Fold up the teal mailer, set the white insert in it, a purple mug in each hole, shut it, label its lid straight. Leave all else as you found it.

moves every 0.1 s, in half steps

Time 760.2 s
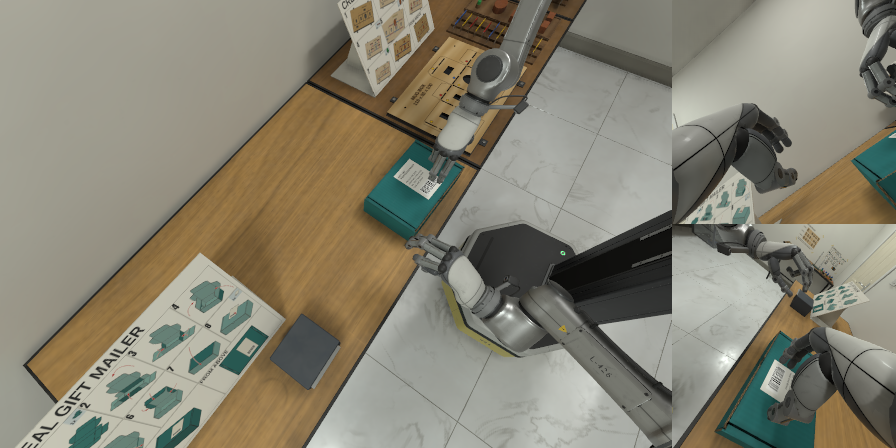C566 R566670367500600501438500422068t512509634i526593636m507593636r489544571e617564441 L538661305430550551536587465033t515474634i526424636m507425636r489456571e624612208

R572480571
R574482570
R574482570
R574482570499500498500
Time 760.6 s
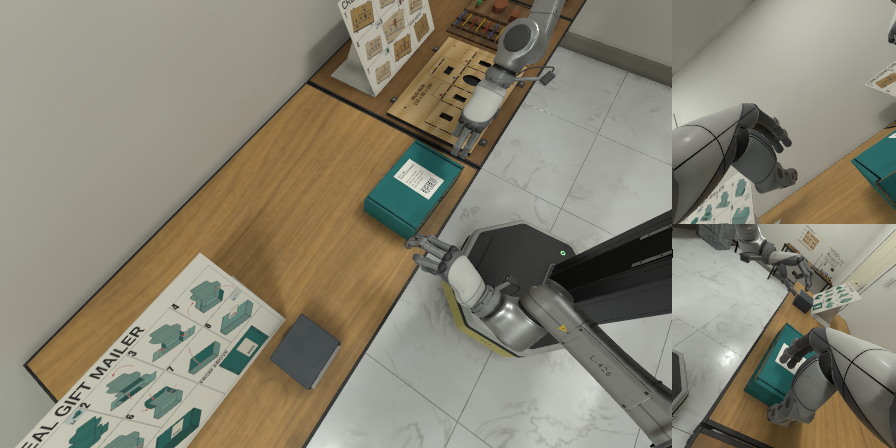C566 R582666382499600500438500422069t512509634i526593636m507593636r489544571e630561458 L538661305430550551536587465033t515474634i526424636m507425636r489456571e624612208

R574482570
R574482570
R570482568
R566484563
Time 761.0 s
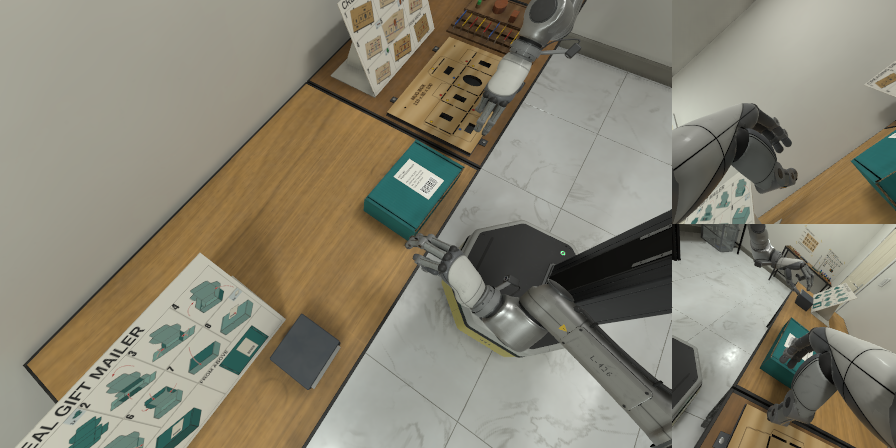C566 R596662397499600500438500422069t512509634i526593636m507593636r489544571e648556471 L538661305430550551536587465033t515474634i526424636m507425636r489456571e624612208

R554488552
R540490537
R520494518
hold
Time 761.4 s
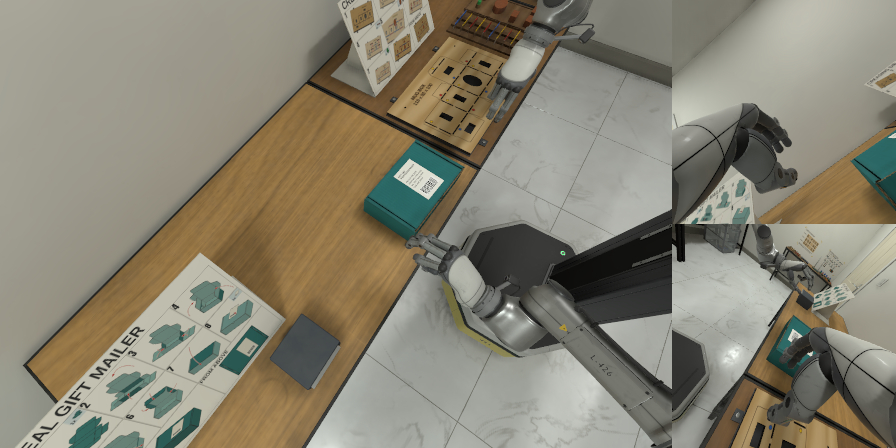C566 R603660404500600500438500422069t512509634i526593636m507593636r489544571e658553476 L538661305430550551536587465033t515474634i526424636m507425636r489456571e624612208

hold
hold
R503500501
hold
R504500502
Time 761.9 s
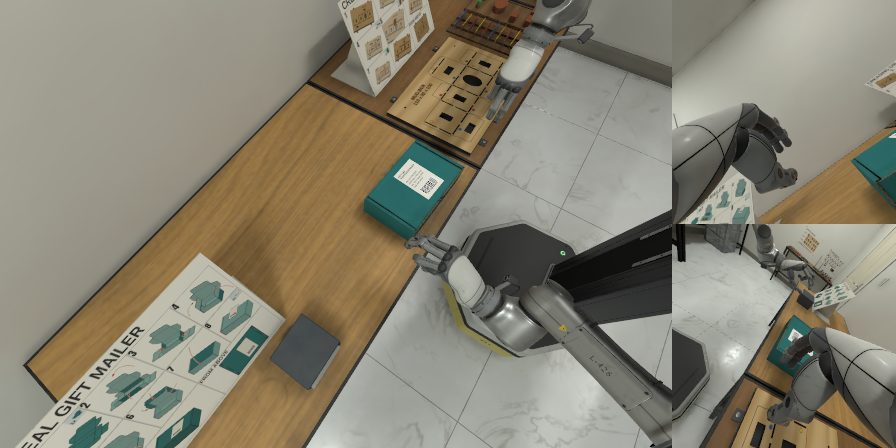C566 R603660404500600500438500422069t512509634i526593636m507593636r489544571e657553476 L538661305430550551536587465033t515474634i526424636m507425636r489456571e624612208

R504500502
hold
hold
hold
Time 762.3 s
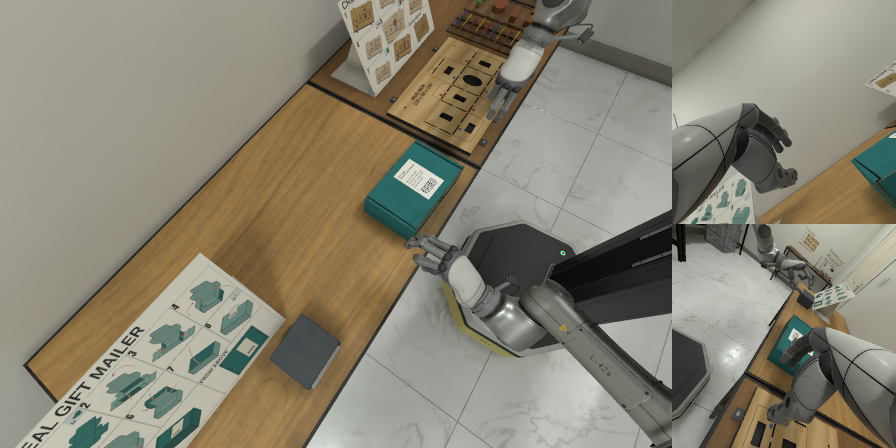C566 R603660404500600500438500422069t512509634i526593636m507593636r489544571e658553476 L538661305430550551536587465033t515474634i526424636m507425636r489456571e624612208

hold
hold
hold
hold
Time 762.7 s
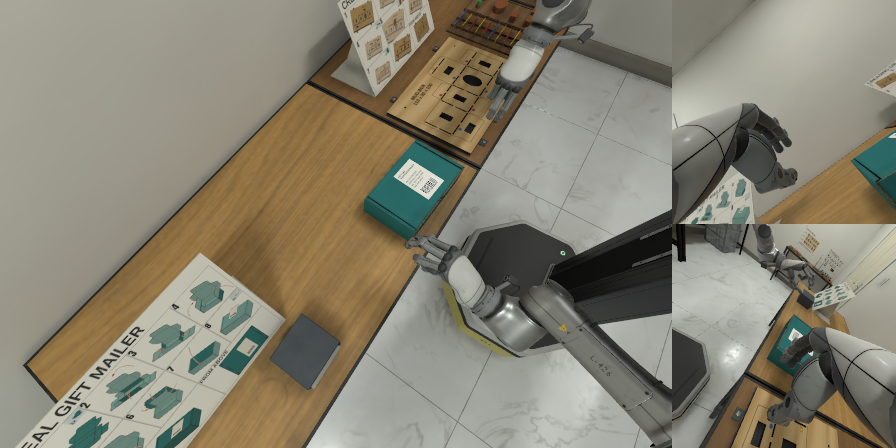C566 R603660404500600500438500422069t512509634i526593636m507593636r489544571e658553476 L538661305430550551536587465033t515474634i526424636m507425636r489456571e624612208

done
